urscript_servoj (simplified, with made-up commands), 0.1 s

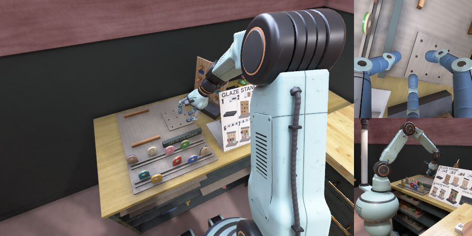R joints 19 25 101 37 51 -35, 497 -58 145, 16 40 -90, 98 -17 9, 44, tips 0 -30 147, 26 15 147, -26 15 147. Torso joints 270. Base. Camera 45 180 697, 61 -25 -75, -38 -92 0
servoj([0.3252, 0.4444, 1.7666, 0.6477, 0.8840, -0.6088])
rq_move(176)
set_thumb([0.000, -0.030, 0.147])
set_index([0.026, 0.015, 0.147])
set_middle([-0.026, 0.015, 0.147])
set_torso([0.270])
set_base([0.000, 0.000, 0.0000])

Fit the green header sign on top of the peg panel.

servoj([0.2846, 0.4948, 1.7827, 0.5777, 0.9127, -0.6716])
rq_move(177)
